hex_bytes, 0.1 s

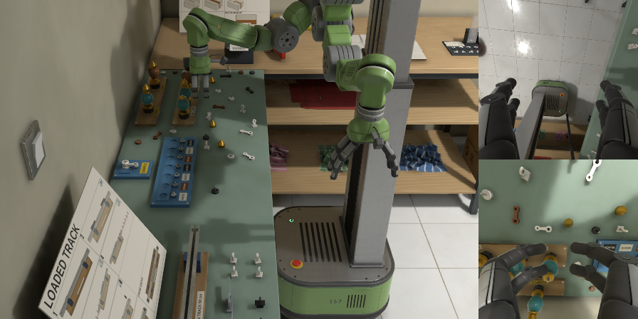R -133 907 1750, 0 100 0, 4 0 -100, 33, tips 18 -24 131, 18 24 131, -18 25 131, -18 -24 130. L 295 807 1162, 0 100 0, -100 0 -7, 126, tips 18 74 147, 18 -74 147, -18 -74 147, -18 74 147. Base. Camera 1016, 0 56 83, 100 1 0

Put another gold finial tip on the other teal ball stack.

8218838237E77FF661BDD800800800800800800800800800800800800800800800800800800000800800800800800800800800800800800800800800800
